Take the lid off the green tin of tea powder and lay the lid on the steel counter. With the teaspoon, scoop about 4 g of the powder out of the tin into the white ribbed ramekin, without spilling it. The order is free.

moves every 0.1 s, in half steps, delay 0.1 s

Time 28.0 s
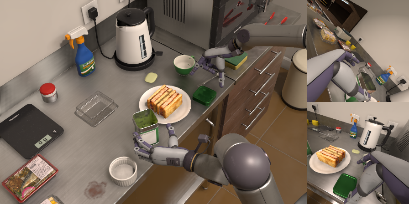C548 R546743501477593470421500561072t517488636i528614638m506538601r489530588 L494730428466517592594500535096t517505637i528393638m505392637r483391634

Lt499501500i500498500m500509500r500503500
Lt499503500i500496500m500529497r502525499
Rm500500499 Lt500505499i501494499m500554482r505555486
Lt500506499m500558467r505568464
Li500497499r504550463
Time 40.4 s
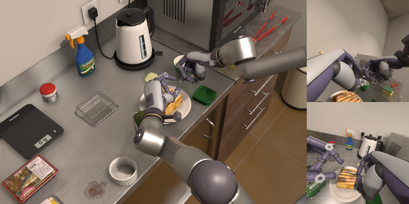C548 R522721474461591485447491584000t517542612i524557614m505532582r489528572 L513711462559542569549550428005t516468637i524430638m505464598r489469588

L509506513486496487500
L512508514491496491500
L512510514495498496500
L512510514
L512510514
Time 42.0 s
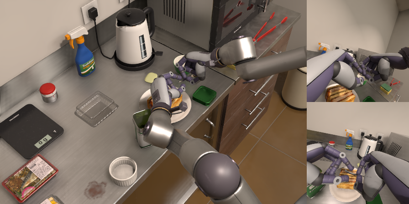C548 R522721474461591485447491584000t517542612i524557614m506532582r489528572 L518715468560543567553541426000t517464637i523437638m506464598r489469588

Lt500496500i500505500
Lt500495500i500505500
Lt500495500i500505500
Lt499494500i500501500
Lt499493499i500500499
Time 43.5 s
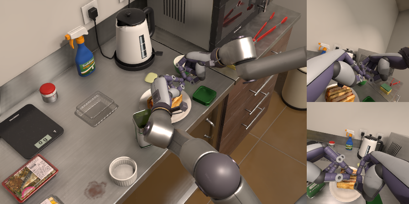C548 R522721474462591485446491584000t517542612i524557614m505532582r489528572 L518715468560543567553541426000t517459637i523445638m505464594r489472577

Rt500501500i500498499 Lt501487496m500502495r500500495
Rt500500499i500501500 Li499510496m500502495
Rt500499500 Li499511495m500502495r500499497
Rt500498500i500502500 Lt502486495m500502495
Rt500497500i500503500 Lm500502495
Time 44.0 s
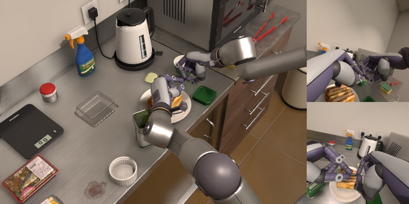C548 R522721474462591485447491584000t517541613i524558614m506532582r489528572 L518715468560543567553541426000t517459637i523446638m506465591r489472571

Rt500497500i500503500 Lt502486495i499512495m500501495
Rt500491500i501510500m500501506r500500506 Lm500501495
Rt500487502i501514500m500503510r500501510 Li499514494m500501495
Rt500491501m500503512r500502510 Lt502487496m500501495
Rt500497500m500503510r500502509
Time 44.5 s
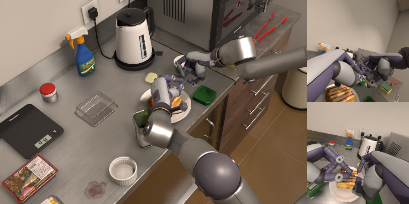C548 R522721475461591485447491584006t517529614i525570614m506533589r489529579 L518715468560543567553541426000t517458636i523445638m506466587r489472570

Rm500502507r500501506 Lt502486495i499515493m500501495
Rr500501505 Lm500501495
Lt503485495
Li499515493m500501496
hold
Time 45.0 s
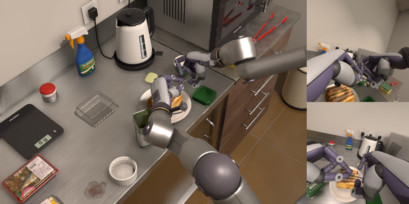C548 R522721474461591485447491584010t517529613i525574614m505536598r489531588 L518715468560543567553541426000t516457636i523446638m506466582r489472570

hold
hold
hold
R503494501t500495502i500505500
R506486503t500489504i501511504
R515472506t500496501i500504500
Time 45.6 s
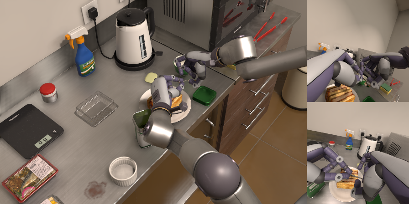C548 R523719475461591485447491584017t517524615i526579615m506536598r489531588 L518715468560543567553541426000t516457636i523446638m506467581r489472570

R526460511t500494502i500506503
R538452516503498501500t500491510i500509513 L497496495
R548450522505498502500t500488518i500512522 L490488490
R557454526509500504500t499484518i501514518 L479480478499500503500
R566466530514502508500t498482511i501516509 L466476464498500508500
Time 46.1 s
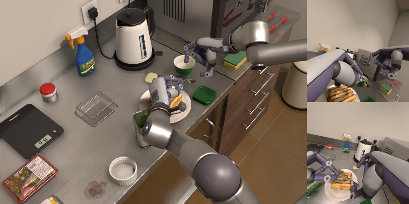C548 R534707480460591489446486583039t517509633i526594636m506536598r489531588 L515713466560543567553541426000t516457636i523446638m506467581r489472570

R563478527517502511500t500481504i502519502 L453474448497498515500
R550488521516500509500t502486500i501515500 L445474437494498522500
R540494515514500508500t501491499i501509499 L439478431491498525500
R535494515512500509500 L437480427490498528500
R531496511511498508500 L435480424491498530500
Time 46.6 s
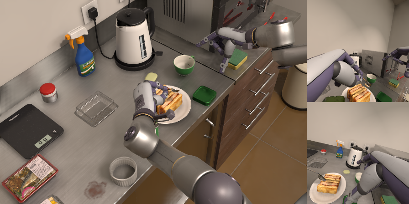C548 R547703486451587502449470580071t517488636i528614638m505536598r489531588 L500707448548559565545547424000t516457636i523446638m506467581r489472570

R523498508509498504500 L435480424491498530500t505485495i499516493m500501497
R517498507506500503500 L436480425491498530500
R515496506505500504500 L436480425491500530500
R515496506505500504500 L443482433492500527500
R515496506506500503500 L451486444494498522500
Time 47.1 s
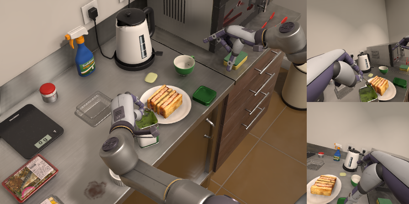C548 R552702488448585507450463578071t517487635i528614638m505536598r489531588 L482702428528575560533552421000t517457636i523446638m505467580r489472570

R514500504 L468490463496498514500
L487496484498500505500
hold
hold
hold
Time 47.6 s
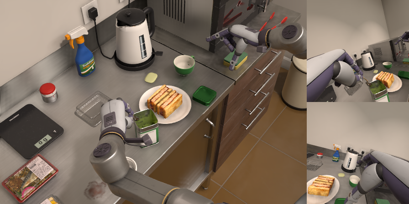C548 R554702489447584509450461577071t517487635i528614638m505536598r489531588 L477701423523577559530552420000t517457636i523446638m506467580r489472570

hold
L502500508496506502500
L504500516494510501500
L505500522491514500500
R500500500501500502500 L506498524489518501500
L507506526488518502500
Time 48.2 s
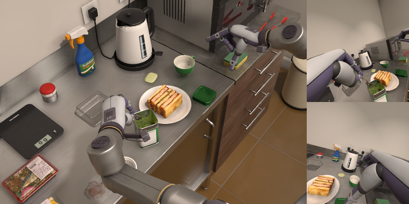C548 R554702489447584509450461577071t517487635i528614638m505536598r489531588 L478701426527581553522548415000t517457636i523446638m505467580r489472570

L508514523489514501500
L507530521489510501500
L506544519488506502500
L505554518489502504500
L505556513491500505500
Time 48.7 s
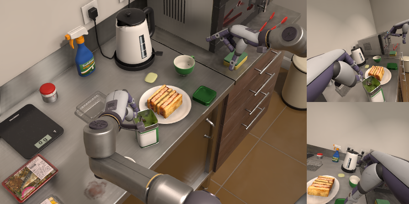C548 R554702489447584509451460577071t517487635i528614638m505536598r489531588 L480709432530587540512538408000t517457636i523446638m505467580r489472570

L506552511491500505500
L506544511492500502500
L504538511494500501500
L503532510495500503500
L505528509495500503500
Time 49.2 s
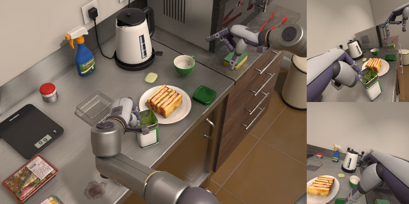C548 R554702489447584509450460577071t517487635i528614638m506536598r489531588 L482722435528590534511532406000t517457636i523446638m506467580r489472570

L505528509495500503500
L504524511
L505516513502500499500
L506510515508500498500
L507506512511500496500
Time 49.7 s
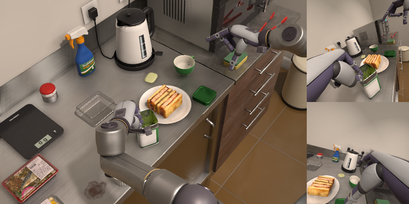C548 R554702489447584509450460577071t517487635i528614638m506536598r489531588 L483728438527591532511531405000t517458636i523446638m506467580r489472570

L505504509515500494500
L500504504519500492500
L498502496520500491500
L498500492520500491500
L494498489520500491500
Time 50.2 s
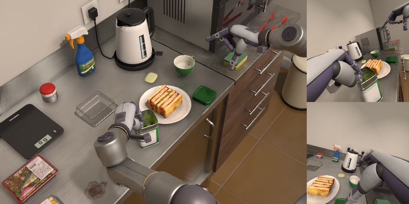C548 R554702489447584509450460577071t517487635i528614638m506536598r489531588 L484729439533582546513544411000t517458636i523446638m506467580r489472570

L492500486519498492500
L492500481519500492500
L492498481519500492500
L490500482519500492500
L493500483520500491500
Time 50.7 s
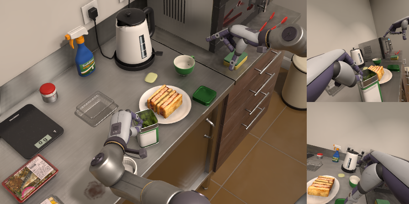C548 R554702489446584509450460577071t517487635i528614638m505536598r489531588 L482728435538570560518558421000t516458636i523446638m505467580r489472570

L492502481519500489500
L493502483520500491500
L493502483520500491500t506485495i499517492m500501498
L493502483522502490500
L493502483522502490500
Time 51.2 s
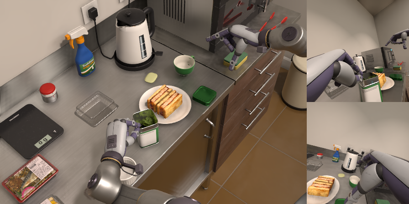C548 R554702489446584509450460577071t517487635i528614638m506536598r489531588 L480727431543554572523571433000t516458636i523446638m505467580r489472570

L493504483520500491500
L494498485520500491500
L492492486520500491500
L491482484519500492500
L494474485516500491500
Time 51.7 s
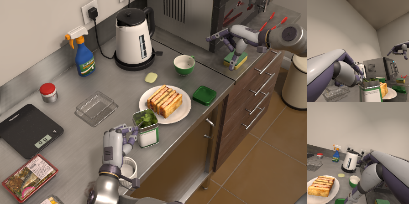C548 R554702489447584509450460577071t517487635i528614638m505536598r489531588 L478725427547535581529580448000t517458636i523446638m506468580r489472570

L495470487514502492500
L495466487511502496500
L496468489507500496500
L497472490505500497500
L498486496
